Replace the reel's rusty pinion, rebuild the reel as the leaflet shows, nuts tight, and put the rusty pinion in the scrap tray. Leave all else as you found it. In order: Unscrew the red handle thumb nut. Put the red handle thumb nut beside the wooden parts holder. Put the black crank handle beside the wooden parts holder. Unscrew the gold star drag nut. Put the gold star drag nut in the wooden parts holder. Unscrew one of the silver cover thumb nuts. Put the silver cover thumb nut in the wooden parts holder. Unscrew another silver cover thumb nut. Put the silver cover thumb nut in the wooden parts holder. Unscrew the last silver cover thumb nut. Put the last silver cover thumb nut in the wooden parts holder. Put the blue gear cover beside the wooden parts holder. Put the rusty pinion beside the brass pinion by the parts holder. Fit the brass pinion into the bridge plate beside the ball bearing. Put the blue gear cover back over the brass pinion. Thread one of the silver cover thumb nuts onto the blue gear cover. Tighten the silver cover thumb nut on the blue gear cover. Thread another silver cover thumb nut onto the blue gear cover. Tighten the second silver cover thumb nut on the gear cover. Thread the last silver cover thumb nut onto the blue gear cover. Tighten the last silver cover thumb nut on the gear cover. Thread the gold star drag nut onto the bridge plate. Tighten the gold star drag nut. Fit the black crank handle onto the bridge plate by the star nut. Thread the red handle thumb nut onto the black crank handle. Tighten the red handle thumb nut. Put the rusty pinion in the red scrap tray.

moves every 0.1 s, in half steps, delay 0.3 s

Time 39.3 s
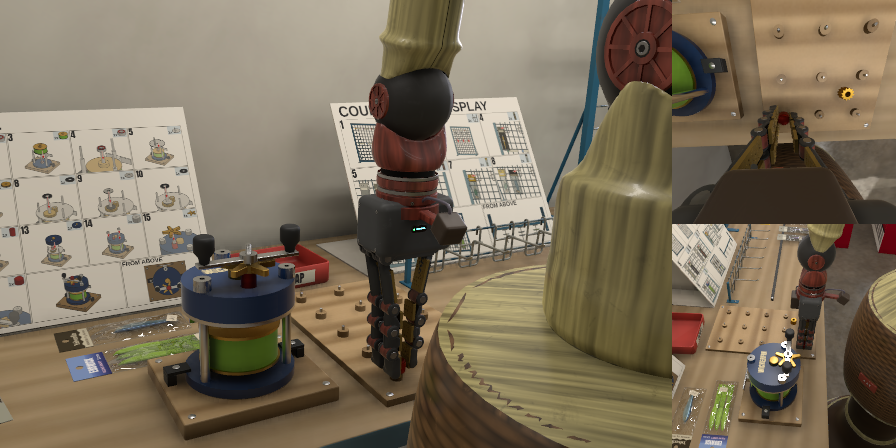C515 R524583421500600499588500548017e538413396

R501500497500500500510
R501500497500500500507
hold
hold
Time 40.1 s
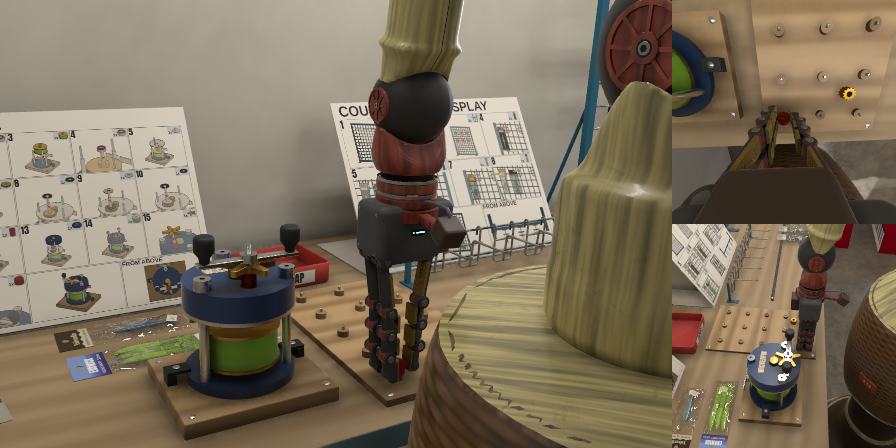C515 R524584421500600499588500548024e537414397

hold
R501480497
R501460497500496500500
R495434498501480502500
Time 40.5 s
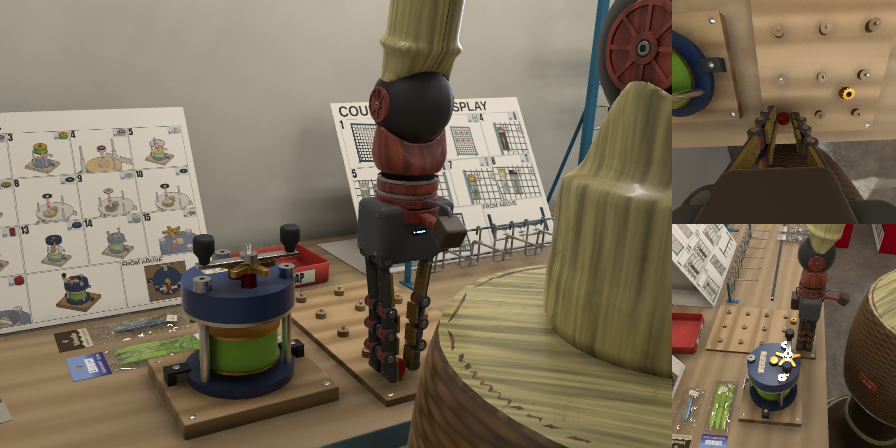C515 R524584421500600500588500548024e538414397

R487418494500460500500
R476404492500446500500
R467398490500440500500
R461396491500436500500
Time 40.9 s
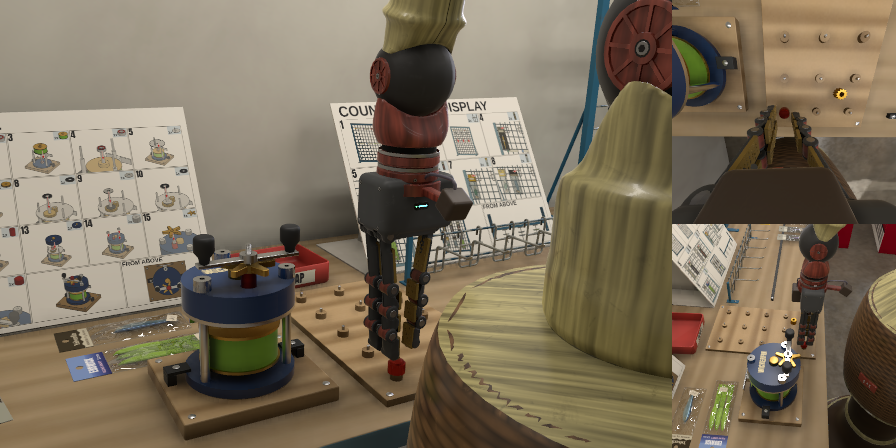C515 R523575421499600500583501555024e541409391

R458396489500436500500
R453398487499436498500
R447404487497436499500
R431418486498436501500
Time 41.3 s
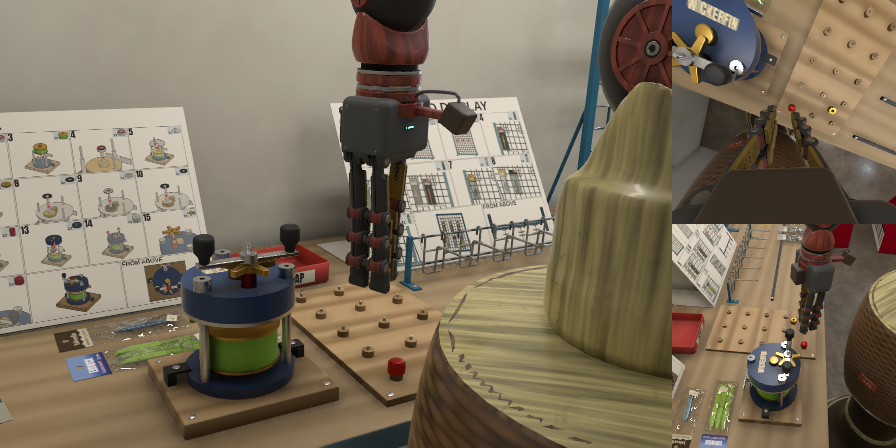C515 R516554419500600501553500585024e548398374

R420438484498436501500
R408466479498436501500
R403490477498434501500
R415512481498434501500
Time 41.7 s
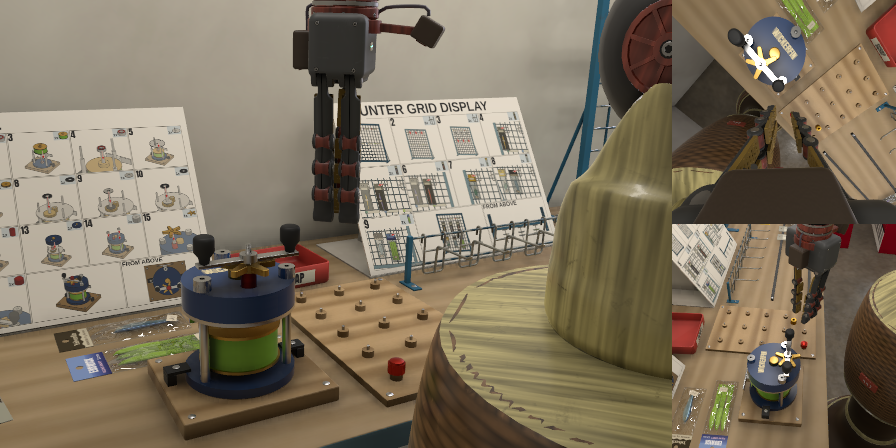C515 R504537416500600501512499599024e554393362

R440524485498440501500
R470538492499458503500
R490542497499476503500
R502534499499490503500
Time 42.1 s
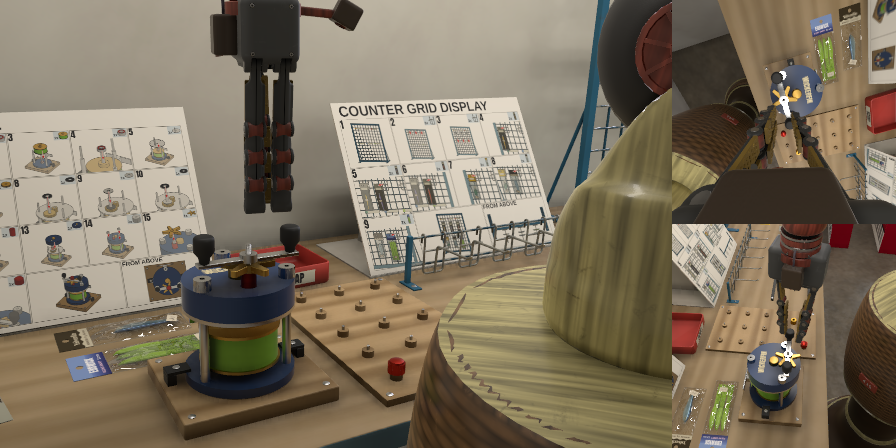C515 R486536413501600501467500594024e547394365

R502520499
R502508499
hold
hold
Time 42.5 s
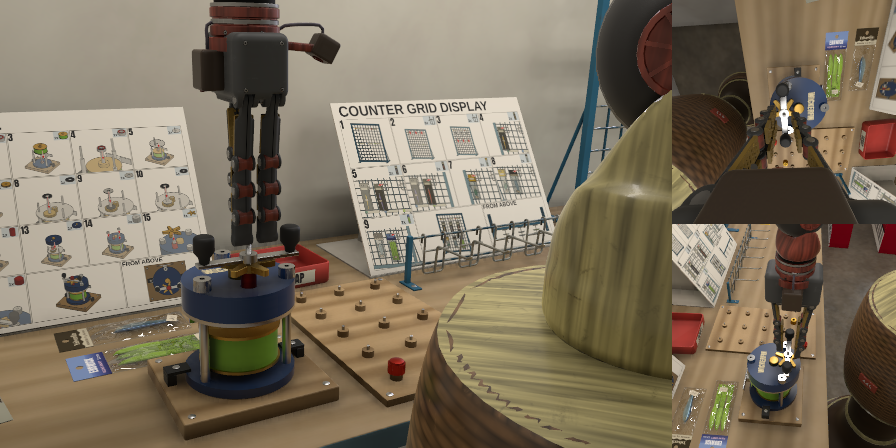C515 R484543412500600500453500588024e541396370

hold
hold
hold
hold
R503498501
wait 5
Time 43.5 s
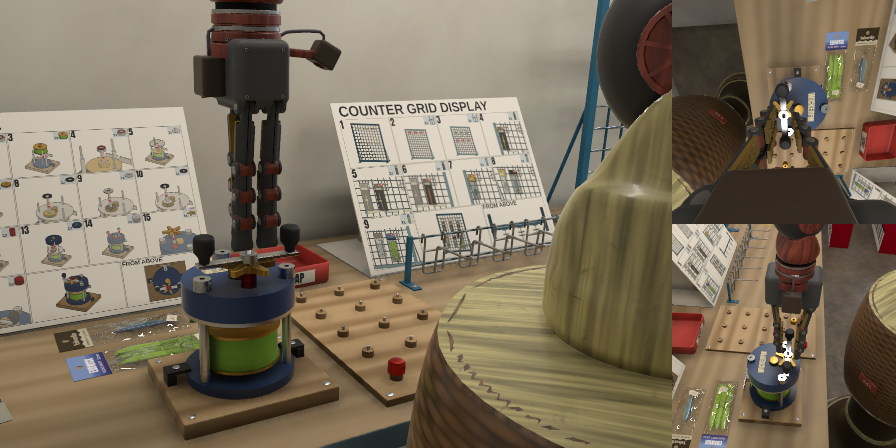C515 R484544412500600500453500588024e540397370

hold
R502508499
R502518499
R502522499
R503516501
R504508499
R504502499
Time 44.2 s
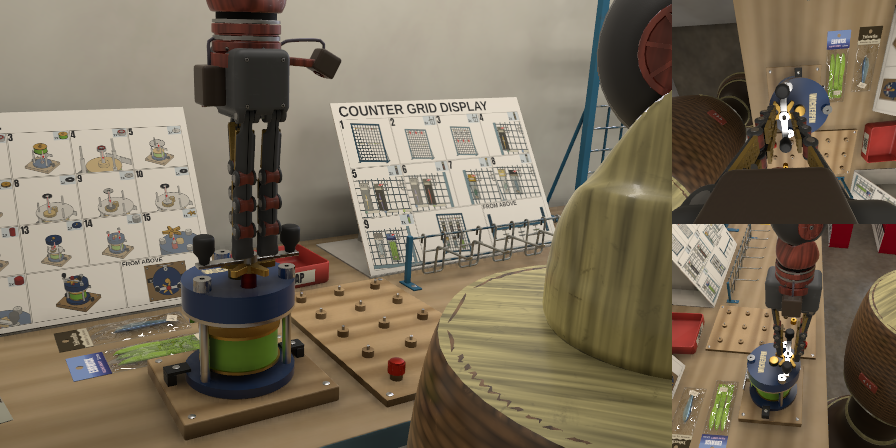C515 R484547412500600500453500588024e539398371

hold
R502498499500498500485
hold
hold
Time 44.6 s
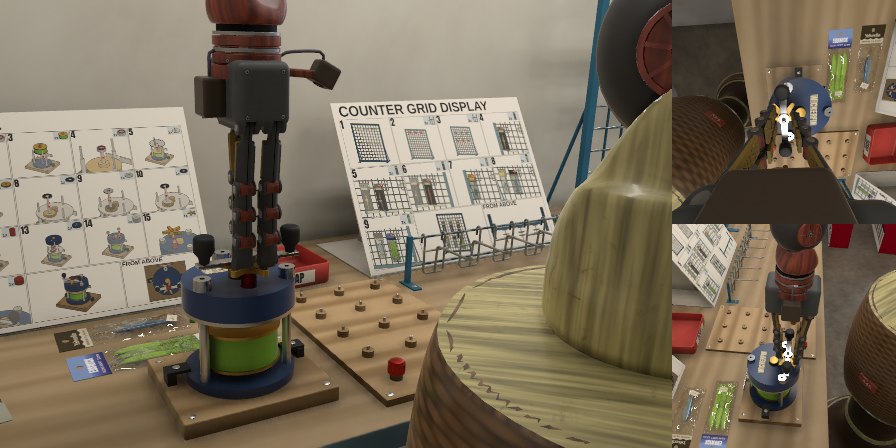C515 R484549412500600500453500588024e537398372

hold
hold
hold
hold
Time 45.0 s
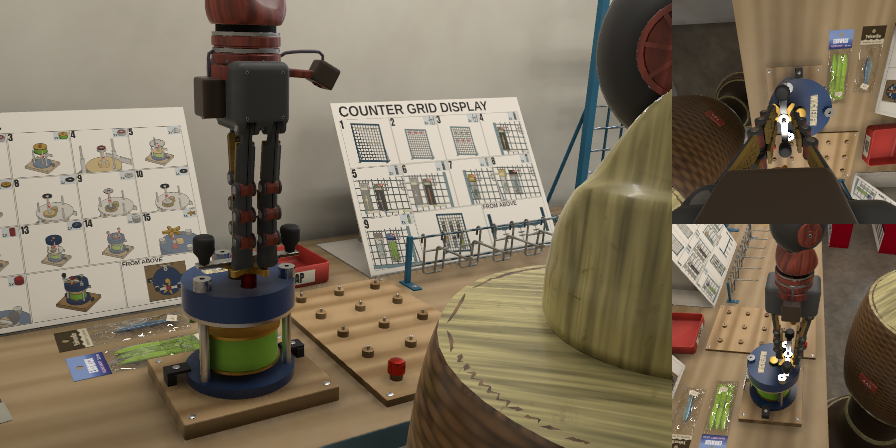C515 R484549412500600500452500588024e537398373

hold
hold
hold
hold
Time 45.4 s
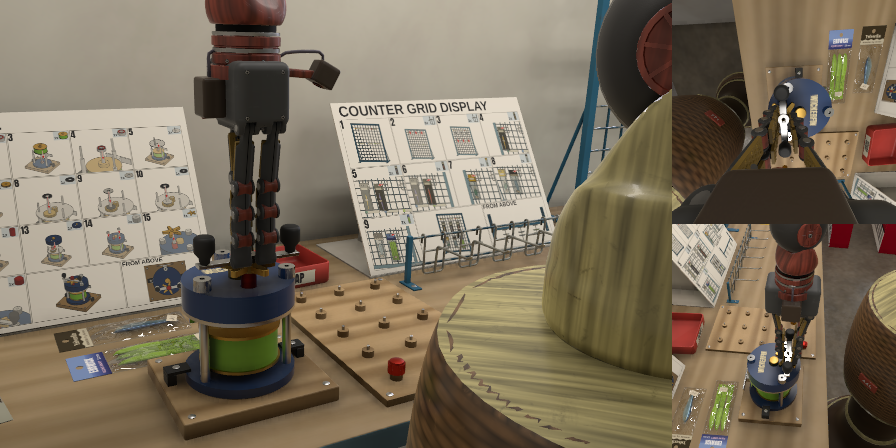C515 R484549412500600500452500588016e537398373

hold
R503480501
R502462499500502500500
R504450499500514500500
R508456504500528500500
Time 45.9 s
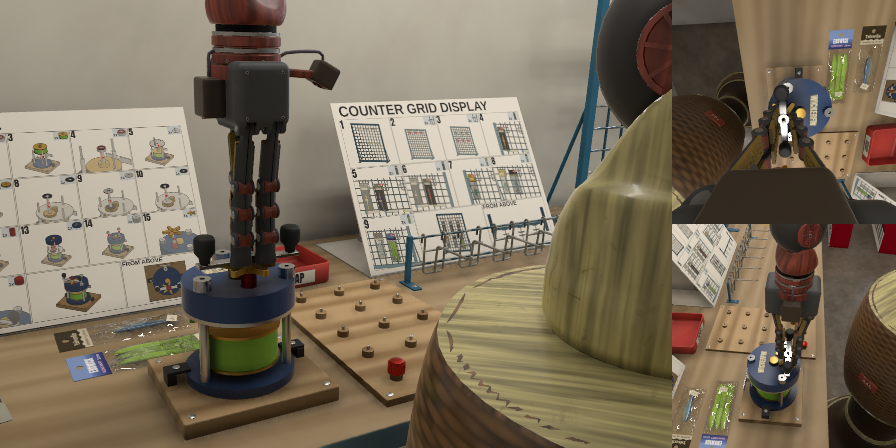C515 R484549412500600500452500588015e537398373

R534470530500540500500
R562490561500548500500
R580510578500552500500
R580526578502552499500
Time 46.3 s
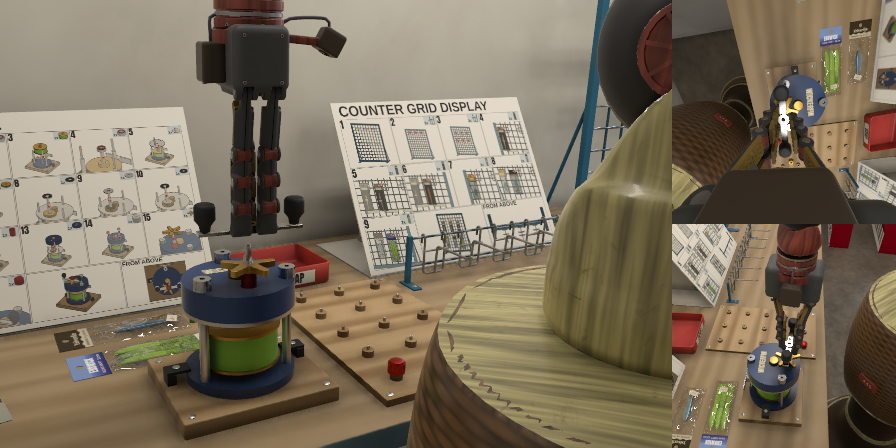C515 R485540412500600500464500593015e542396369

R578542572501552497500
R573552570501552497500
R572558566501552497500
R572556566504552499500
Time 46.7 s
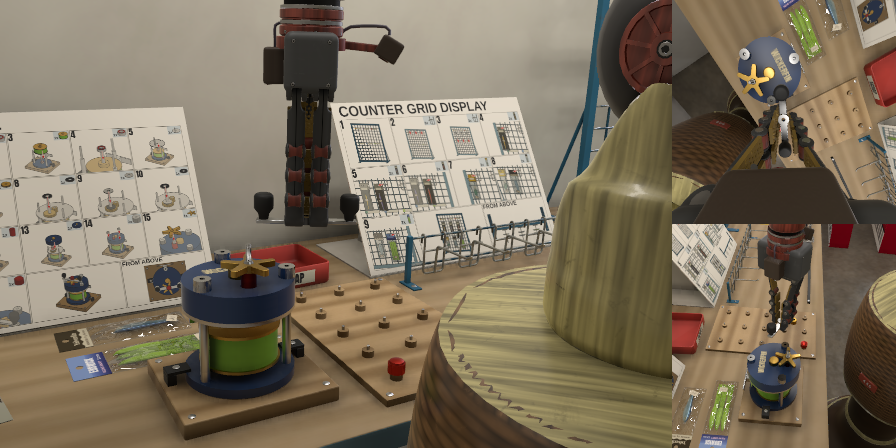C515 R500544427499600499499501600015e545396373

R572556566504552499500
R572556566504552499500
R571560564501552497500
R569558565501552497500
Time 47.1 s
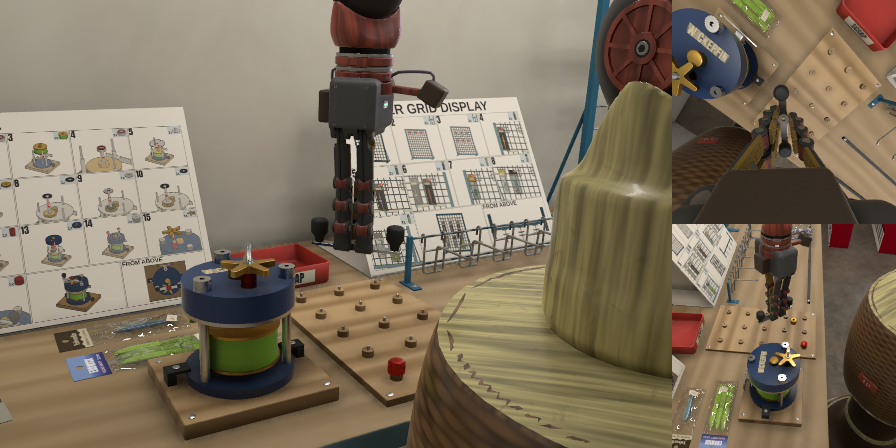C515 R514555441499600499535501594015e544401386

R567558563502552499500
R562556557504552499500
R549550542504550499500
R532542525501544497500
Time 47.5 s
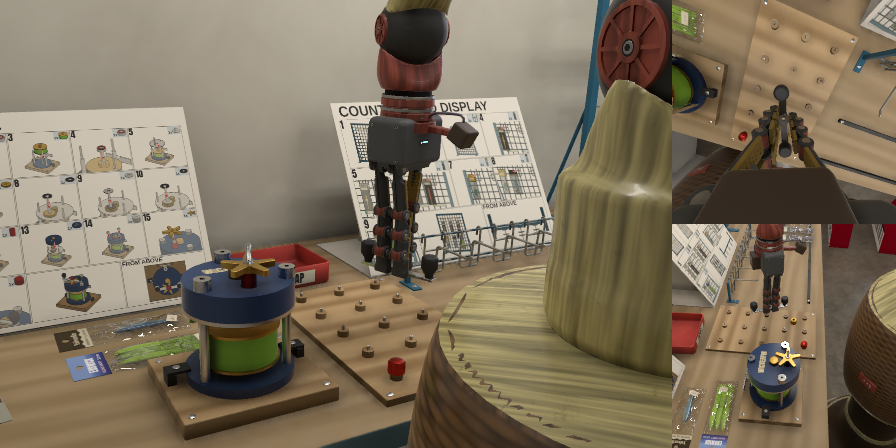C515 R528568455499600499566501575015e545408401

R516528509502528499500
R505518502
hold
R501500497
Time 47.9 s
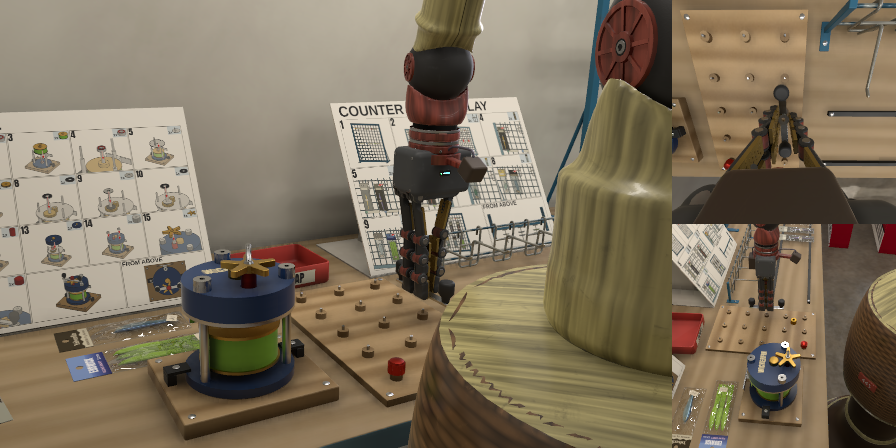C515 R536578463500600499587501549015e548416413

hold
hold
hold
hold
hold
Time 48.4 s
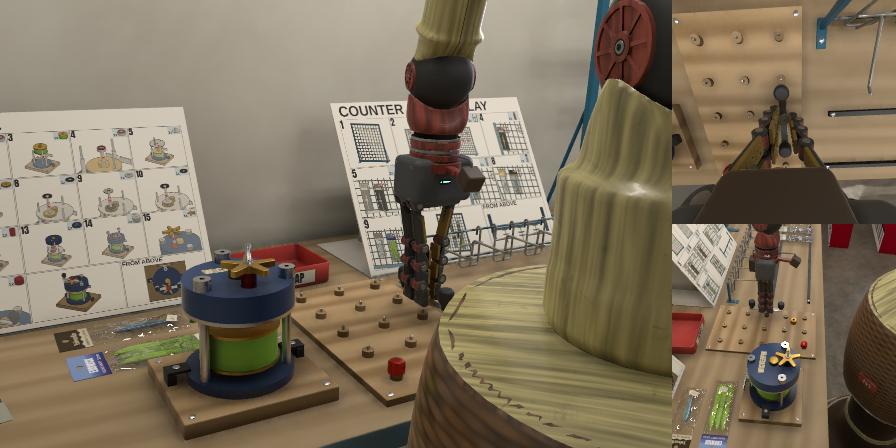C515 R536580463500600500588500548015e548418415

R499496496
hold
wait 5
R503510497
R502520495
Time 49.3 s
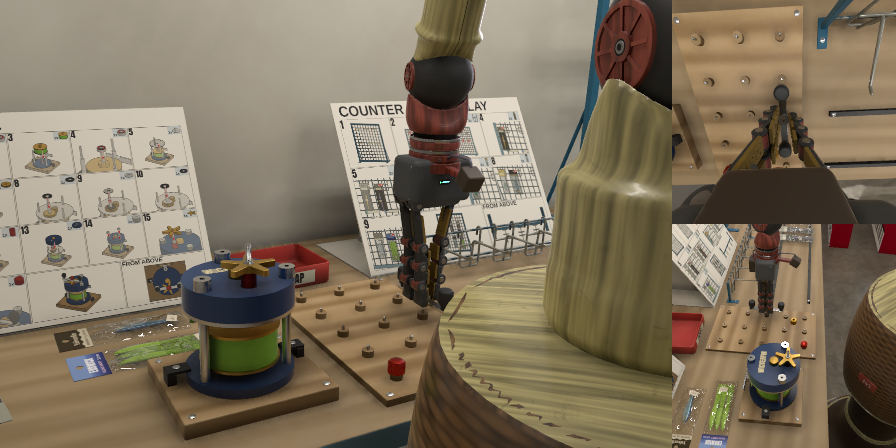C515 R536580463500600500588500548015e548418415

R502524495
R501516497
hold
R501500497
hold
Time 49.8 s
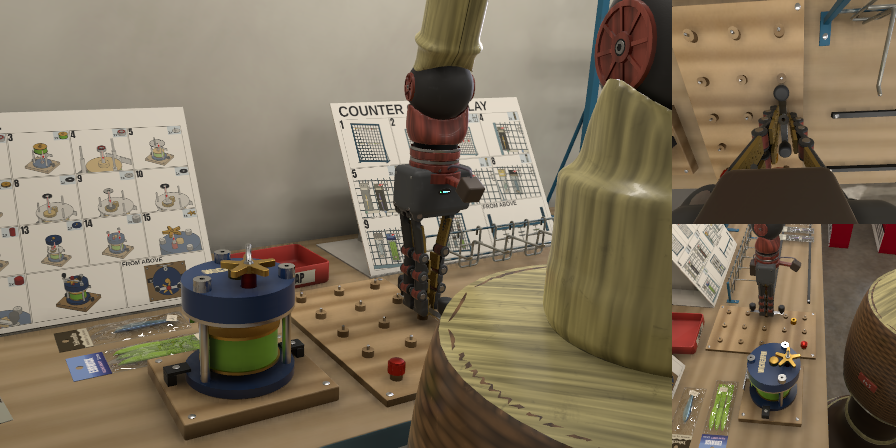C515 R536583463500600500588500548015e547420417

hold
R501498497500500500510
hold
hold
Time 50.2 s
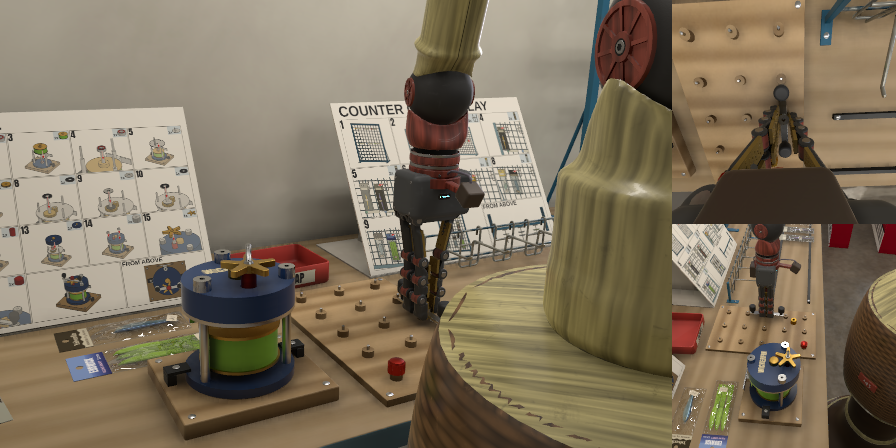C515 R536584463500600500588500548015e547421418

hold
hold
hold
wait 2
R501476497
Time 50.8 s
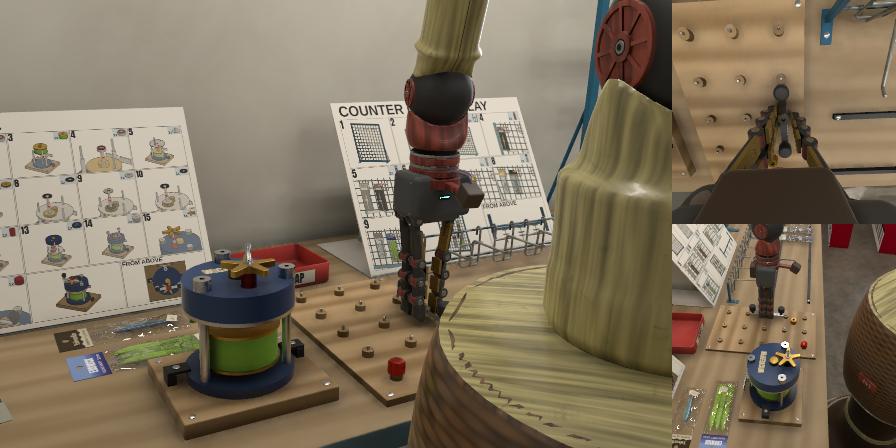C515 R536585463500600500588500548023e547421418

R501456497500502500540
R501438497500506500540
R497434492500512500540
R474432475500526500540
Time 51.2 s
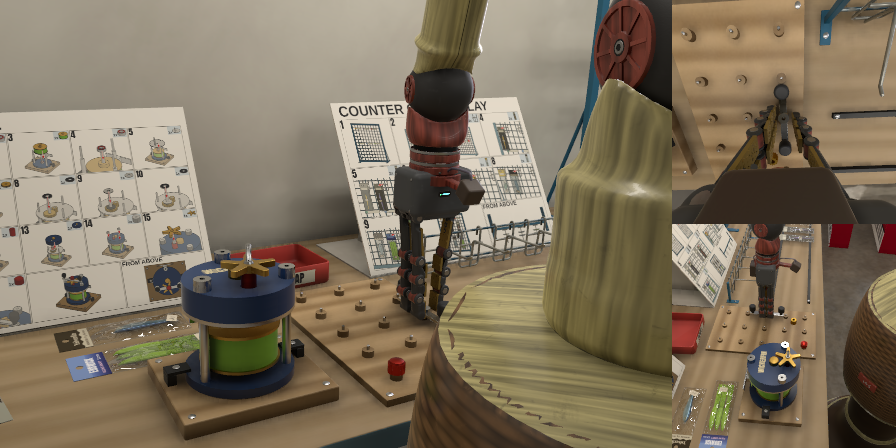C515 R536582463500600500588500548025e547420417

R450436450500538500540
R434440432500544500540
R427440426498546501536
R425440425498546501500
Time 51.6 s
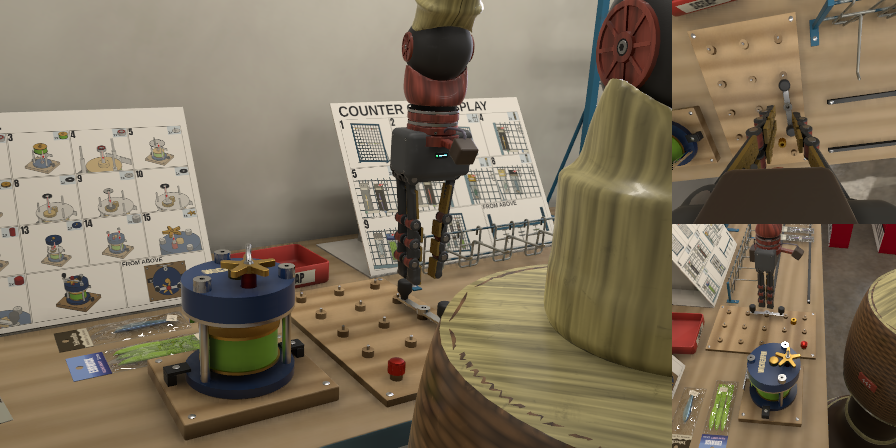C515 R533569460500600500593500536028e548412408

R425440427498546501500
R427440426499546503500
R425440425497546503500
R424442423497546503500
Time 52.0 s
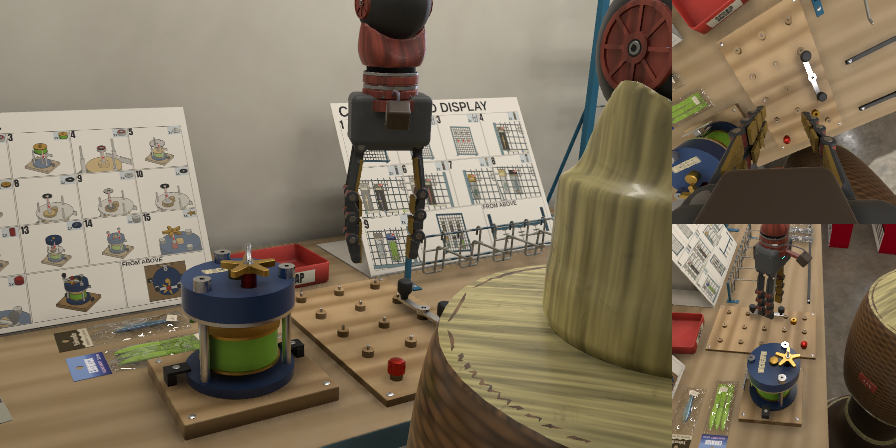C515 R519558445501600501600499505062e545404392

R424444423497546503500
R422452422497546503500
R422460422497546503500
R427480426496546501500
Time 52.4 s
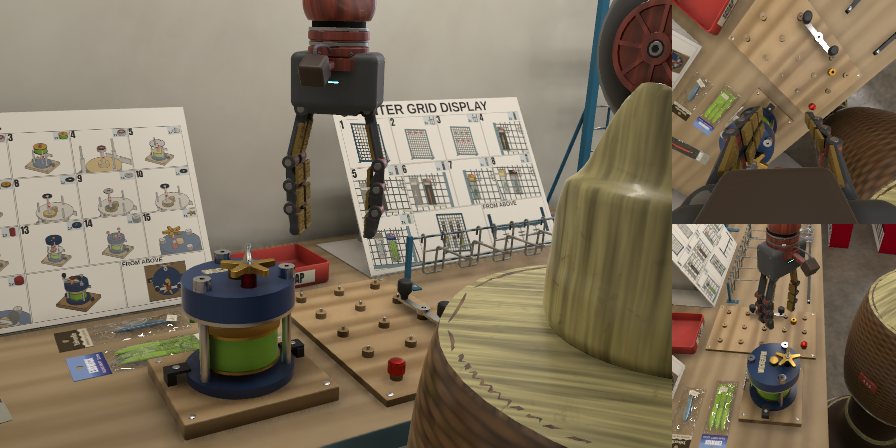C515 R506547432501600501597499476068e545398377

R438498437496546501500
R460522459497536503500
R481532481499524503500
R495532493499512503500
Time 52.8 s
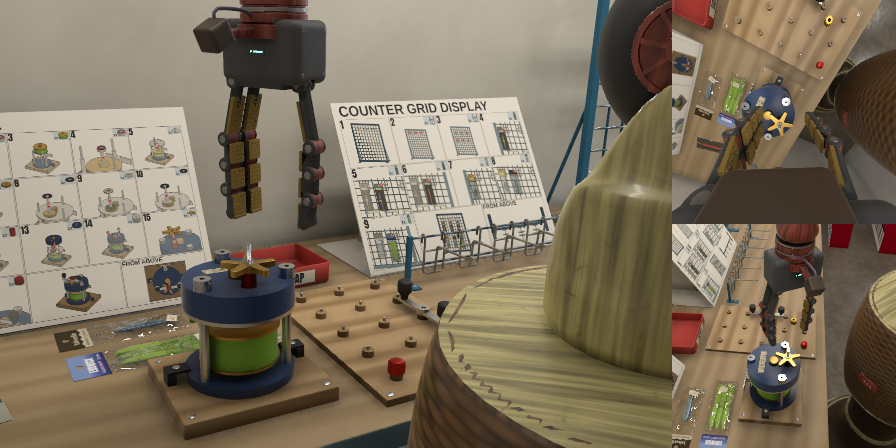C515 R489540415501600501582500443068e545395369

R499520498
R502508499
hold
Re487496511
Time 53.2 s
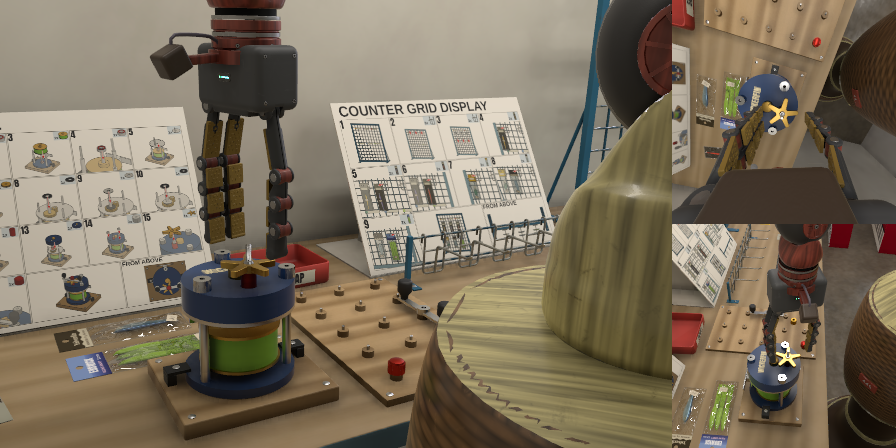C515 R484546411501600501573500431068e540397370

hold
hold
hold
hold
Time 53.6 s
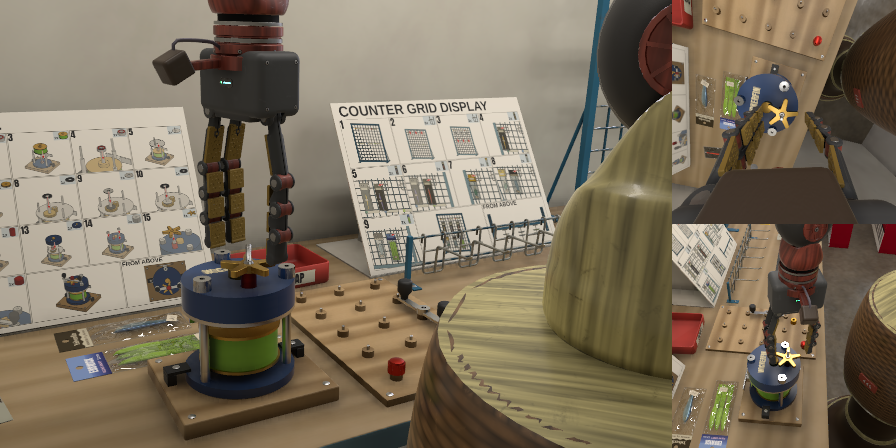C515 R484547411500600501573500431068e539397371

hold
hold
R503498501
R503498503
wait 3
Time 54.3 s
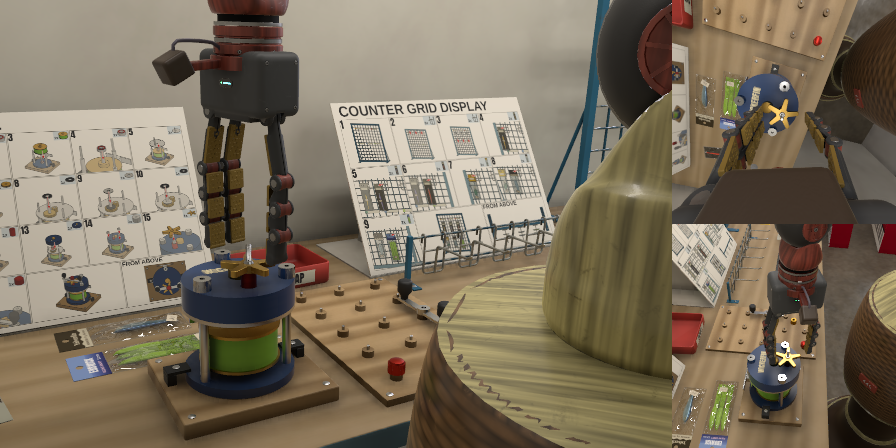C515 R484547411500600500573500431068e539397371

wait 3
R502510499500502500500
R502520499
R502522499
R502514499
R502508499
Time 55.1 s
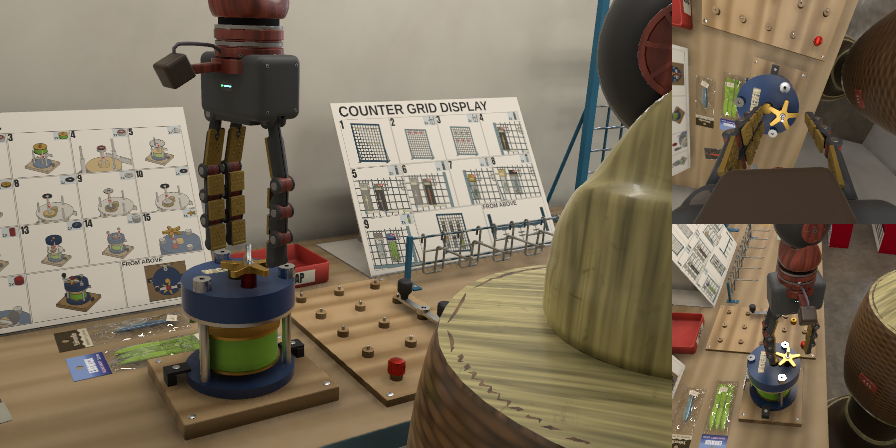C515 R484548411500600500572500431068e538397372

hold
hold
R502496499500500500476
hold
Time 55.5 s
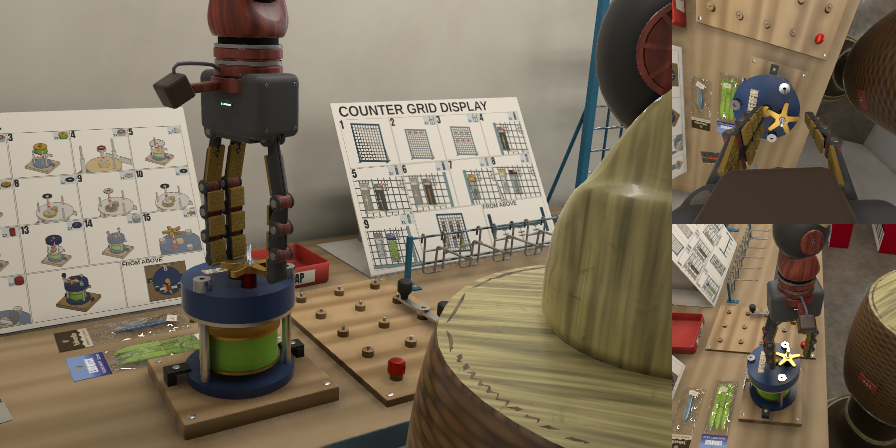C515 R484552411500600500572500431068e535399373

hold
hold
hold
hold
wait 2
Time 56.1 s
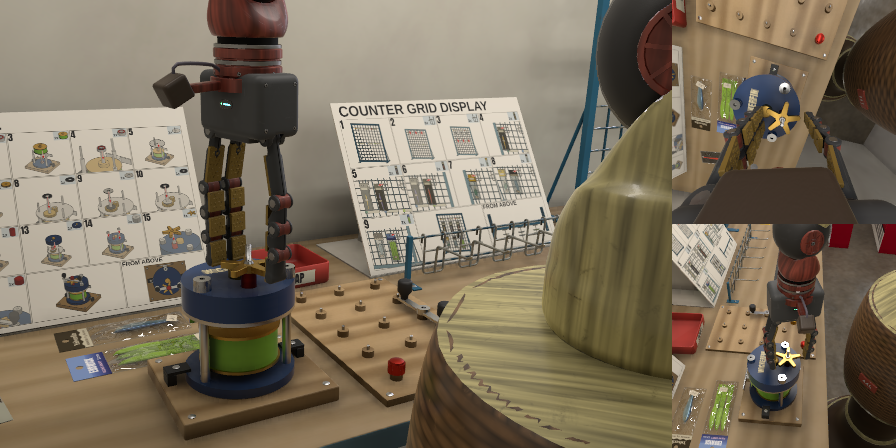C515 R484552411500600500572500431063e535399374

hold
hold
hold
hold
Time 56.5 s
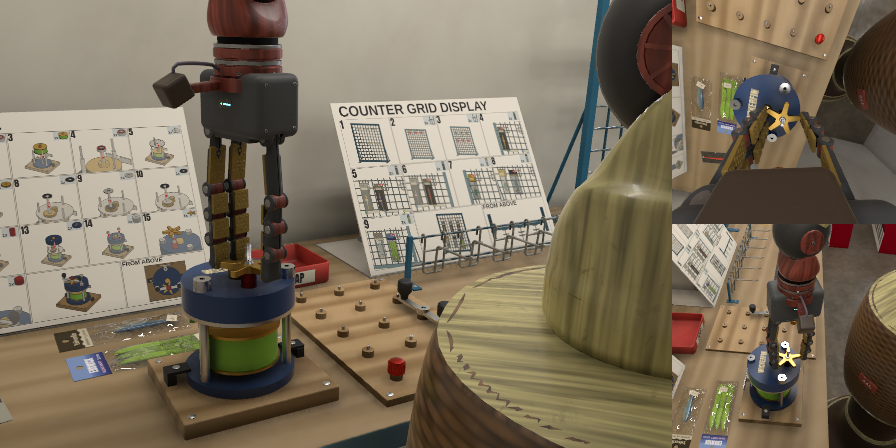C515 R484552411500600500572500431052e535399374

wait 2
R504498501500458500500
R504498501500414500500
R504498501500390500500
R503498501500390500500
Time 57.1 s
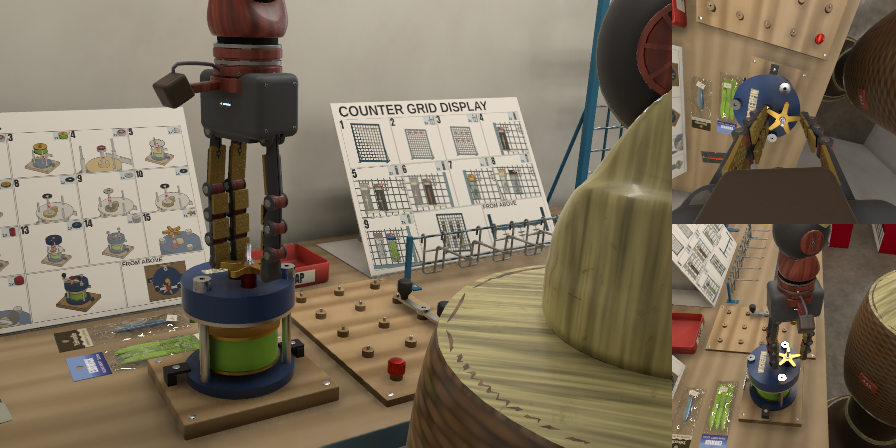C515 R484552411500600500572500431052e535399373

R503498501500390500500
R503498501500390500500
R503498501502390499500
R503498501502390499500
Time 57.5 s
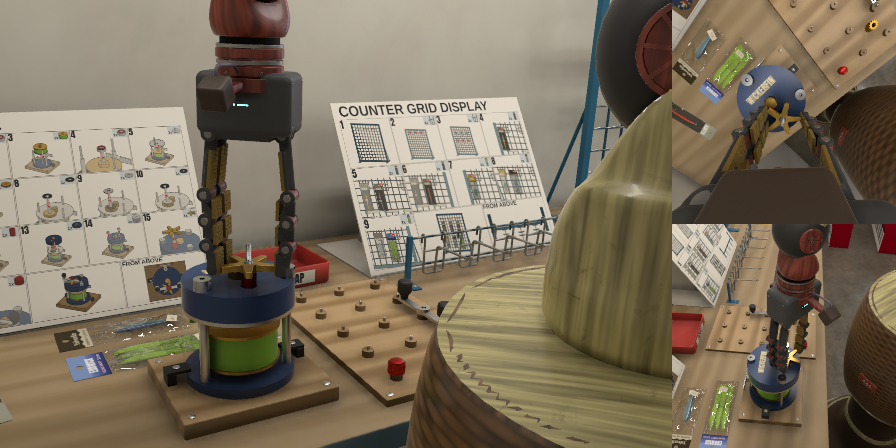C515 R484552412500600500600500490052e536399374

R503498501502390499500
R500498500502390499500
R500498500502390499500
R500498500502390499500
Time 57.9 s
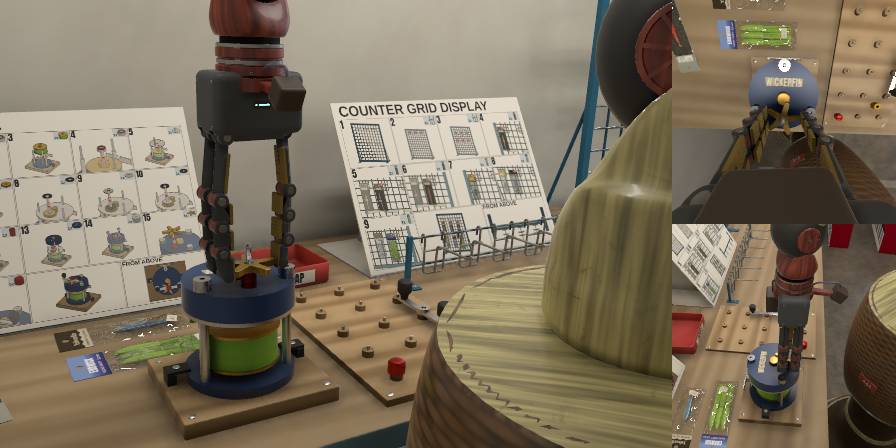C515 R484552412500600500578500563052e536399374

R500498500502390499500
R502498499502392499500
R501498497503392501500
R501498497503390501500
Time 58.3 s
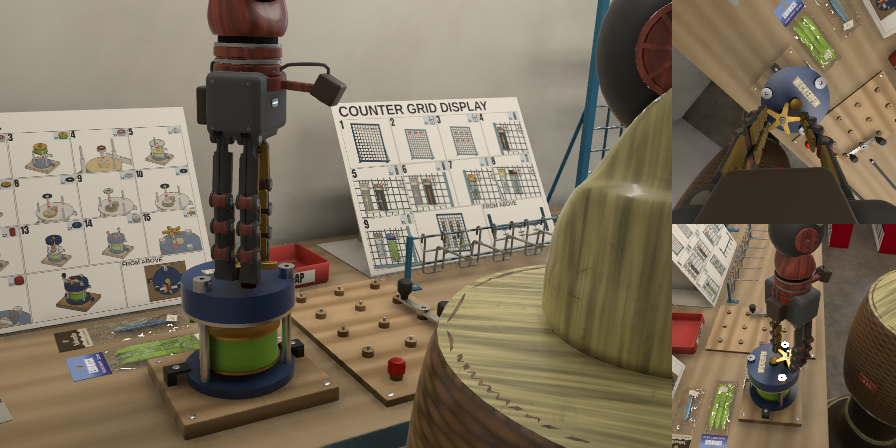C515 R484551412500600499512501599052e535399374

R501498497503390501500
R501498497503390501500
R501498497503390501500
R503498497503390501500
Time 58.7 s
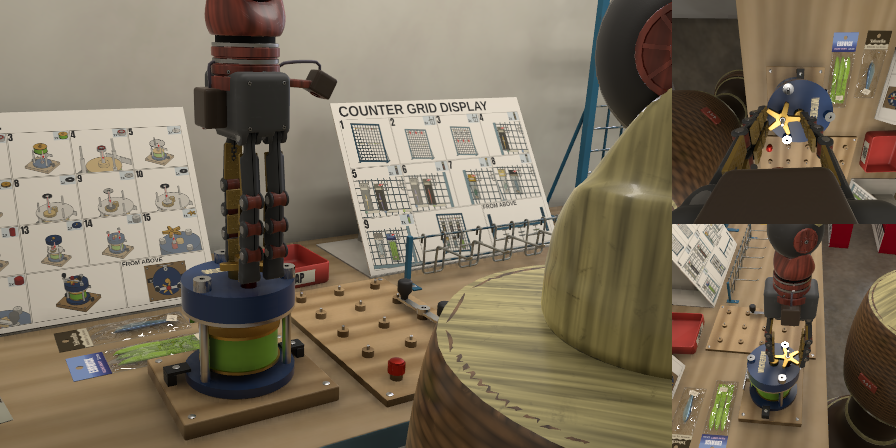C515 R484551412500600499439501579052e535399374

R503498497503390501500
R503498497501390502516
R503498497501392502500
R503498497501398502500
